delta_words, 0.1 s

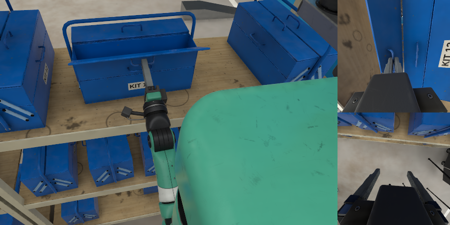R 197 947 448, 0 100 0, 98 0 22, 80. L -43 475 577, -24 -29 93, -8 96 28, 6. Camera 1928, 5 77 63, 100 -7 0

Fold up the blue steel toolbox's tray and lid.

R away 2 tipaway 0 L left 4 up 30 away 16 tipnear 4 tipright 1 open 1
